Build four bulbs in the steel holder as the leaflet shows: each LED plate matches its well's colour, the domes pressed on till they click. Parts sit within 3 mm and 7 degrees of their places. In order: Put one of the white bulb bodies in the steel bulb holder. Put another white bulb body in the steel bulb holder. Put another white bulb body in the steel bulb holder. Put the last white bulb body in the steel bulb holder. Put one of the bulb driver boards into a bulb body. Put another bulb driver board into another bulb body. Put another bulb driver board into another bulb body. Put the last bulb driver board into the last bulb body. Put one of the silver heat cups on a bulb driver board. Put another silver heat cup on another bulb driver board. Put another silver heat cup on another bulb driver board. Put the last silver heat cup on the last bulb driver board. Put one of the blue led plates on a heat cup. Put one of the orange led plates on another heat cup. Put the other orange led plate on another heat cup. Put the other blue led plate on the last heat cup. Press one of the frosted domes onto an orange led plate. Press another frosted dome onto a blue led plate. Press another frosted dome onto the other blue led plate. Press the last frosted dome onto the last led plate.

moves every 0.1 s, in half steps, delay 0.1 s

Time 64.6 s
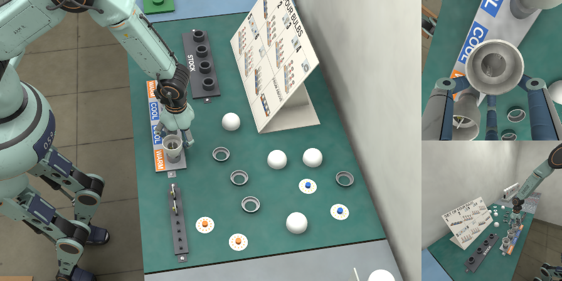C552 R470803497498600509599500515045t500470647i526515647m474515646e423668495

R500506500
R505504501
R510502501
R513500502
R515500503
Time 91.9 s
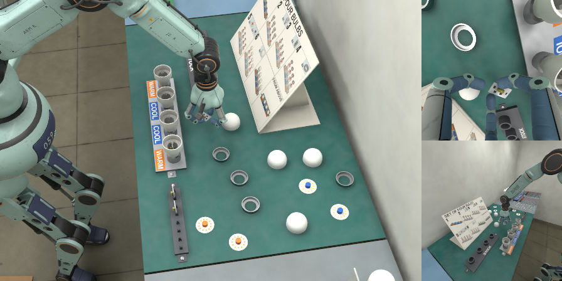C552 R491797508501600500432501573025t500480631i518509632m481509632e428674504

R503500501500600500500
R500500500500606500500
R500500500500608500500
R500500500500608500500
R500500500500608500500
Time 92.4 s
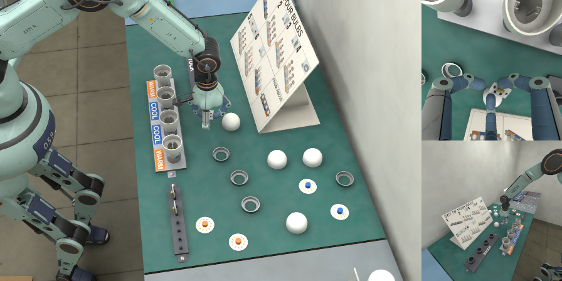C552 R492797508500600500521500598025t500480631i518509632m481509632e428674504

R500500500500606500500
R500500500500606500500
R500502500500608500500
R500500500500608500500
R500500500499608498500
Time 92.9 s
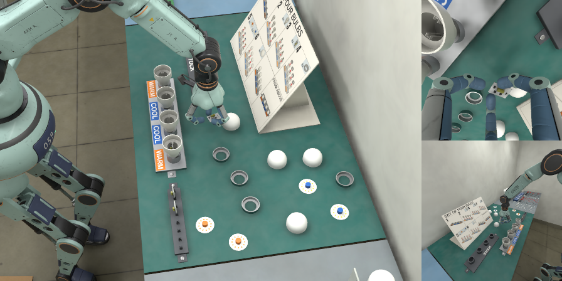C552 R492797508500600500595500532025t500480631i518509632m481509632e428675504

R500500500499606498500
R500500500502608499500
R500500500502606499500
R500500500500606500500
R500500500500606500500
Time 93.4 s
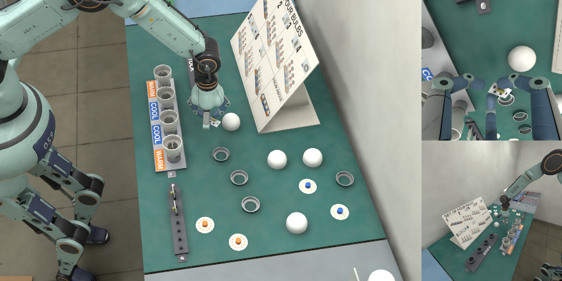C552 R492797508500600500577500437025t500480631i518509632m481509632e428675504

R500500500500594500500
R501500497502578499500
R502496487509556495500
R504490475513538490500
R508484458516532488500
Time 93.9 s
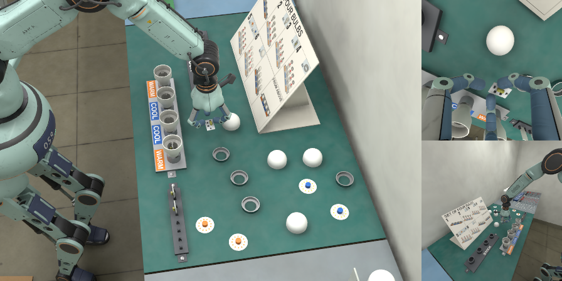C552 R492796506503600504515504401025t500480631i518509632m481509632e428674502

R510484446518530487500
R509482437518530487500
R507482433516530488500
R506484431516528488500
R504486431518528487500
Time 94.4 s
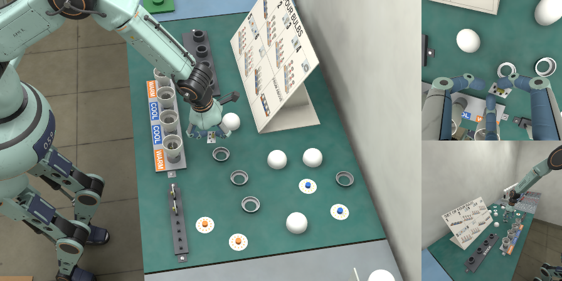C552 R495791490518597518488520403025t500480631i518509632m481509632e424669491

R501486430518530487500
R498490429516530488500
R498492429516530488500
R496494430517530490500
R494496430519530489500
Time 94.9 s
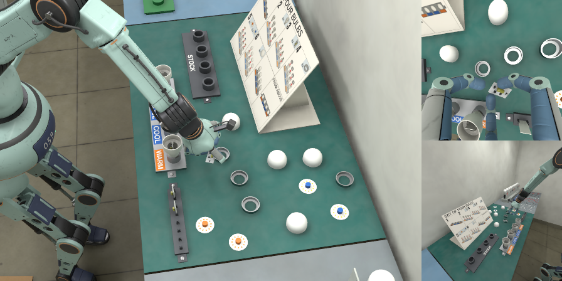C552 R496788471535590526465538415025t500480631i518509632m481509632e420668479

R492498431518530487500
R490498432516530488500
R490500432516530488500
R488504433516530488500
R486506432518530487500
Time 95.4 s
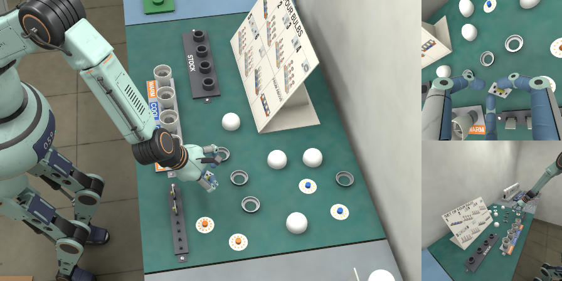C552 R494787452553580528449557435025t500480631i518509632m481509632e416670467

R484508433518530487500
R484510433516530488500
R485514435516530488500
R483516436516530488500
R479520436518530487500
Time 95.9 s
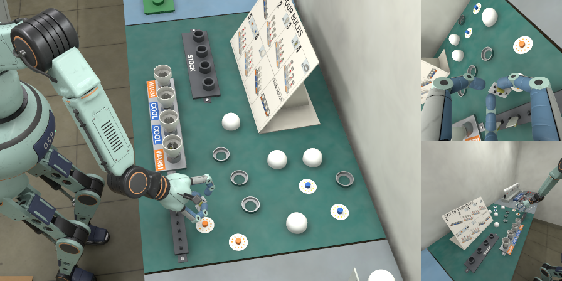C552 R490789433569569523441572462025t500480631i518509632m481509632e413675455

R478524439518530487500
R479526445516530488500
R483524455515528489500
R485520467510518494500
R490514478
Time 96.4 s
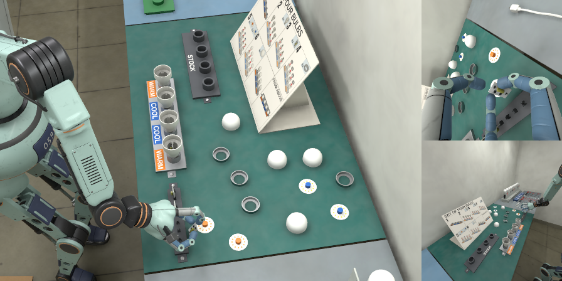C552 R485795417581558513443582490025t500480631i518509632m481509632e411683445

R496508489
hold
hold
hold
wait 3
R494504497502502499500
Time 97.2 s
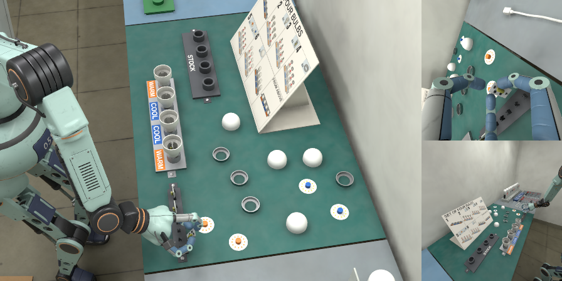C552 R484797415581557513443582491025t500480631i518509632m481509632e410685443

R487508494504502500500
R488510495507502500500
R494510497505502501500
R498514497
R499518498
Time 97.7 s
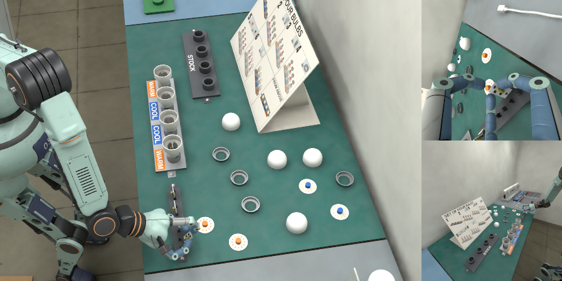C552 R482799414581557514443582496025t500480631i518509632m481509632e410687441

R496512500
R491502501502500499500
R490498499
R492498498
R495498499
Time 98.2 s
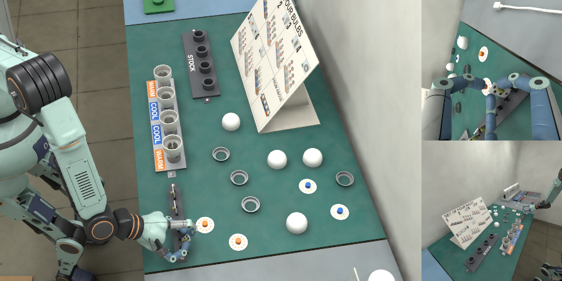C552 R481801414581557514443582496025t500480631i518509632m481509632e409689439

R495498499
R495498499
R496498500
R496500500
R496500500
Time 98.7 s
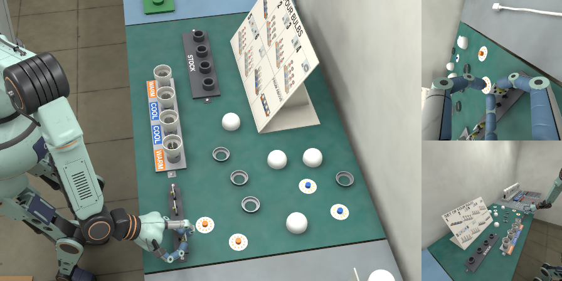C552 R479800413581557514443582496025t500480631i518509632m481509632e409688439

R496500500
R495498499
R495498499
R496500500
R496500500
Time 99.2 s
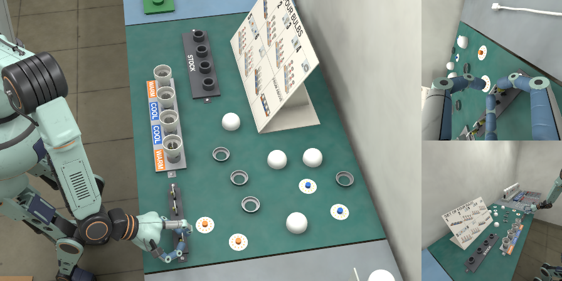C552 R478800413581557514443582496025t500480631i518509632m481509632e408687439

R496500498
R497500499
hold
R503500501
R507500500
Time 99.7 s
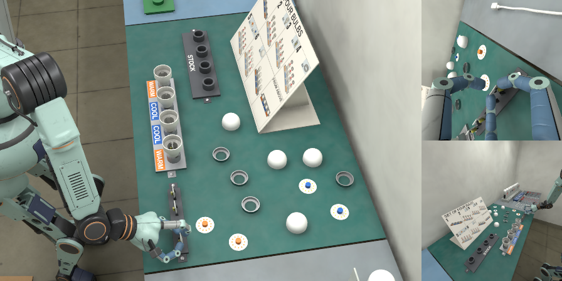C552 R477800413581557514443582496025t500480631i518508632m481509632e408687439

hold
hold
hold
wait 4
R500496500
R500492500
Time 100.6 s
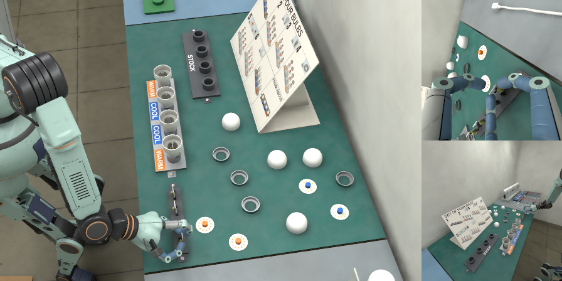C552 R478800413581557514443582496025t500480631i518509632m481509632e408687439

R500490500
R500490500
R500490500
R500492500
R500496500
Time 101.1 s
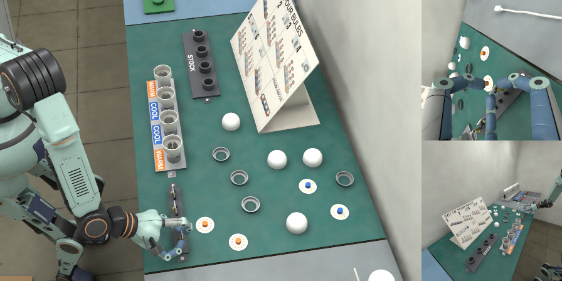C552 R478797413581557514443582496025t500480631i518509632m481509632e407685440

hold
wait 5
R496500498498500501500
R492498498
R492498498498498501500
hold
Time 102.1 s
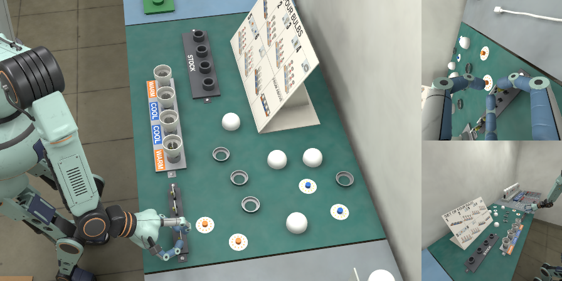C552 R477797413581557514443582495025t500480631i518509632m481509632e407684440

hold
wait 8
R500502500
R500506500
R500508500
R498506501
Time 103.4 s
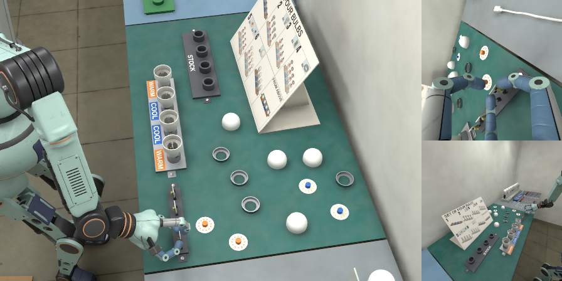C552 R477798413580558514442582495025t500480631i518509632m481509632e407685439

R498506501
R500508500
R500506500
R500504500
R500504500
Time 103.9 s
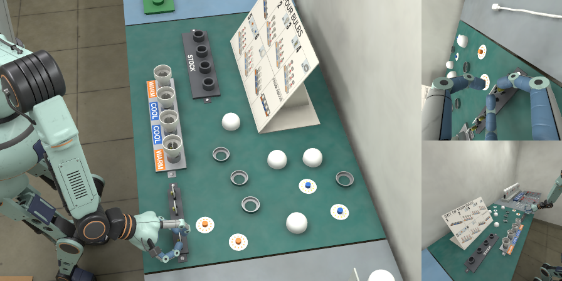C552 R476799413580558514442582495025t500480631i518508632m481509632e407686439

R500504500
R500504500
R500504500499500498500
hold
hold
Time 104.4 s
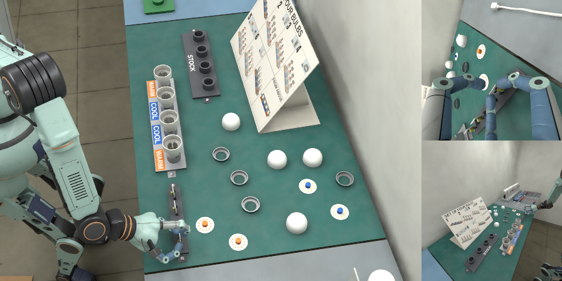C552 R476801413581557514443582494025t500480631i518508632m481509632e407687438

hold
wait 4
Rt500499500i496500498m504500498
Rt500496501i501502499m500502499
Rt500493502i505505500m496504500
Rt500493502i507506501m494505501
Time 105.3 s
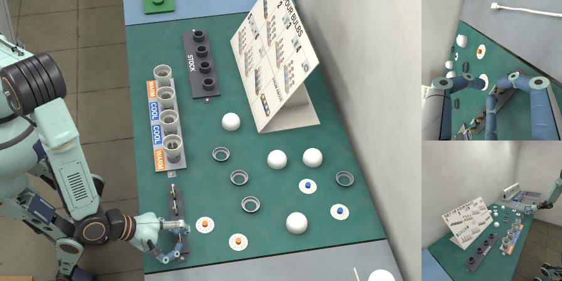C552 R476801413581557514443582494026t500478631i518509632m481510632e407687438

Rt500495501m494504501
hold
hold
hold
hold
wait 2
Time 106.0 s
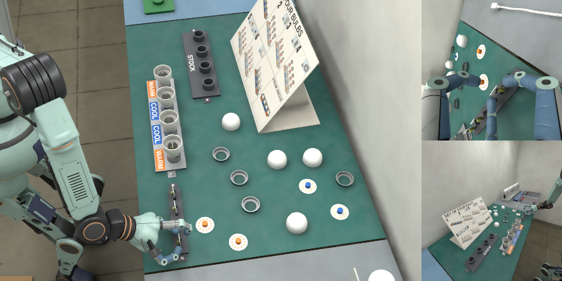C552 R476801413581557514443582494042t500471632i525514633m475515633e407687438

hold
R500496500
R500490500
R500480500
R502472499
R500468500494494501500
R500462500481486504500
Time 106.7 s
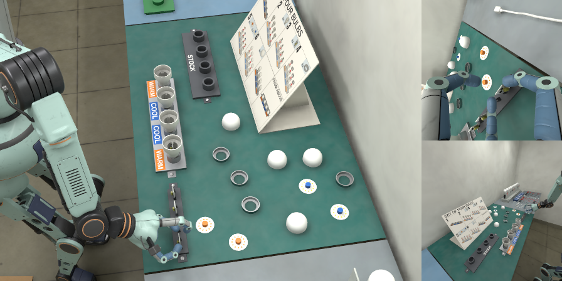C552 R477797413581557514443582494042t500471632i525514633m475515633e406684440

R502460499474480506500
R502460499469478507500
R500466500471478506500
R500472500472476507500
R502480499472476507500
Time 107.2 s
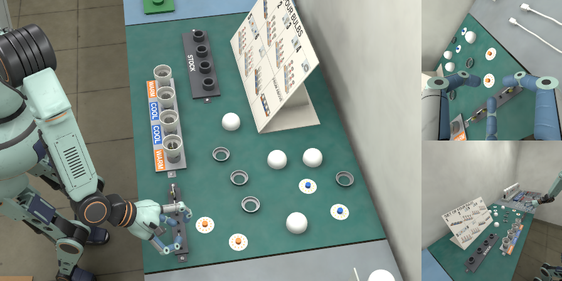C552 R476786413575565513443573462042t500471632i525514633m475515633e404673447

R502486499474476506500
R500492500480480505500
hold
R500500500498498501500
hold
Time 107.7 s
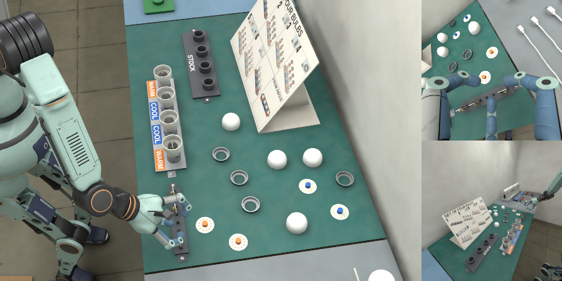C552 R476783413570570512448562441042t500471632i525514633m475515633e403670449

hold
Rt500498502i502501502m498501502
Rt500487510i512507510m489506510
Rt500468515i528516515m472516515
Rt500455512i537522512m463521512
Ri534519504m466520504
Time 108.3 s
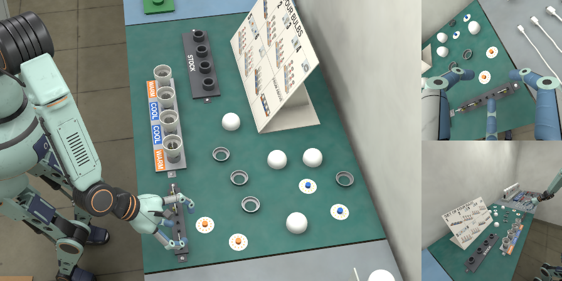C552 R476783413570570512448562441083t500450646i543525646m457525646e403670449

Rt500477499i521512499m479512499
Rt500490498
hold
hold
R500500500489488502500t500512500i490494500m510494500
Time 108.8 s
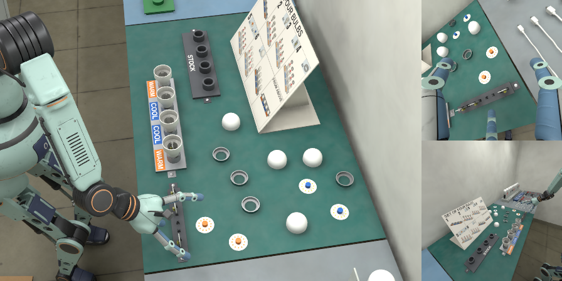C552 R476783413570570512448562441142t500418647i571541647m430541647e403670449

R500498500477478504500t500513500
R500498500474474506500t500512500i491495500m510495500
R500498500474472506500t500507499i492495499m509495499
R502500499476472507500t500505500i491495500m509495500
R500500500476474507500t500505500i491495500m510494500
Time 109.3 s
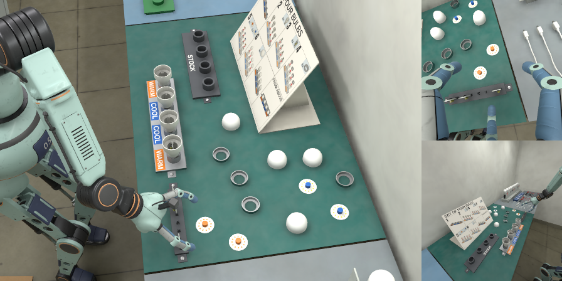C552 R476783413564576511461545420115t500434647i557533647m444533647e404669450

R500498500476472507500t500505500i490495500m510494500
R500498500477472509500t500507500i490495500m510494500
R500500500479472508500t500508500i490495500m510494500
R500500500479470508500t500508500i490494500m510494500
R502498499479470508500t500508500i490494500m510494500
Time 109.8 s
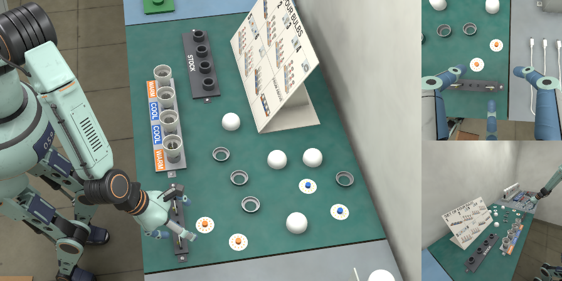C552 R476783413556582510482524404087t500443647i543525647m458524647e404668453

R500498500481470507500t500508500i490494500m510494500
R500500500481470507500t500508500i490494500m511494500
R500500500481470507500t500511500i489493500m511494500
R500498500482470508500t500512500i489493500m511494500
R500498500482468508500t500512500i489493500m511494500
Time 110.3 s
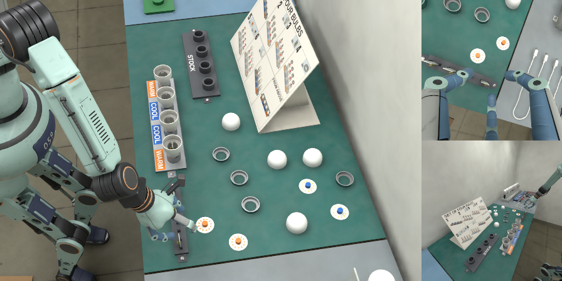C552 R476783413547588508510504401055t500457647i528516647m473516647e406668454

R502500499483468507500t500512500i488493500m511493500
R503500501484468509500t500513500i490494500m505497500
R501500502484468509500t500513500i494497500m505497500
R500500500485468506500t500513499i496498499m503498499
R500502500486468508500t500502499i496498498m505497498
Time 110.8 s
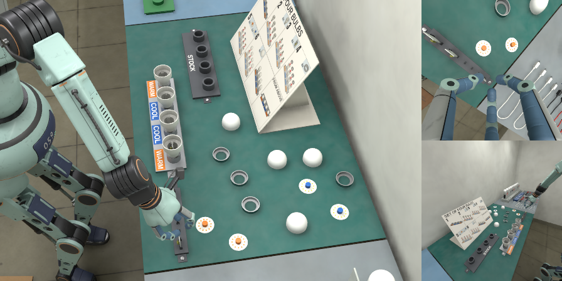C552 R476783413538592507541490409023t500477647i515508647m484509647e407668456

R500504500486468508500t500504498i491495496m510494496
R500506500486466508500t500501500i498499499m501499499
R500508500487466510500t500507498i494497497m505497497
R500508500487466510500t500510497i491495495m508495495
R502508499489466509500t500502501i504502502m497502502
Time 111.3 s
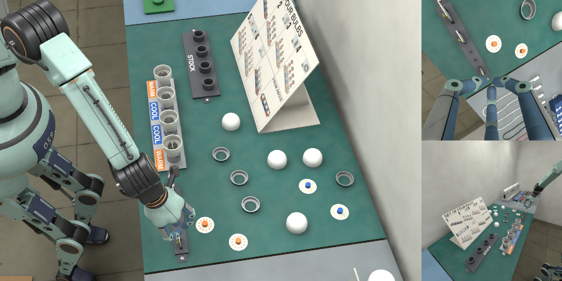C552 R475785413528596505568484429008t500484645i508505644m491505644e409670456

R500510500490466511500t500499501i501501501m500501501
R500512500490466511500t500497503i507505504m494505504
R501514502492466510500
R501512502493466509500m496502502
R500514500492464510500i502501500
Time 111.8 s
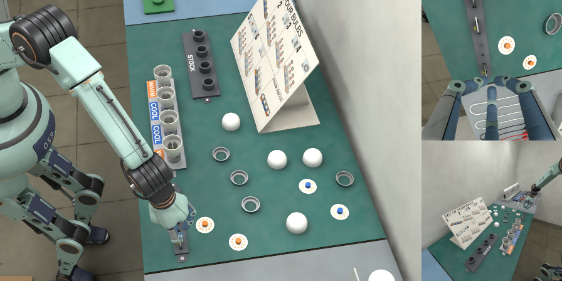C552 R475788413518598504589486456013t500485647i512507647m488507646e413673457

R502514499492464510500
R500512500494466510500
R500512500494466510500
R501514502496464509500
R503510501496464509500
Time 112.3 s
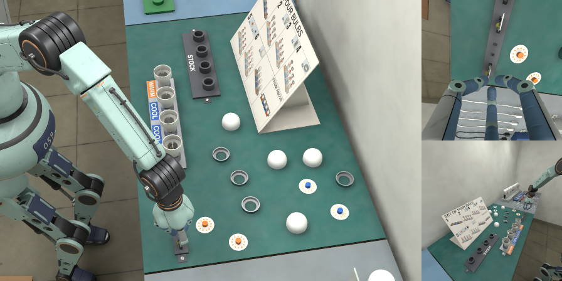C552 R475792413508600502599493489014t500485647i513508646m487508647e416677456

R500510500497464511500
R500510500496468509500
R500508500499480505500
R500506500
hold
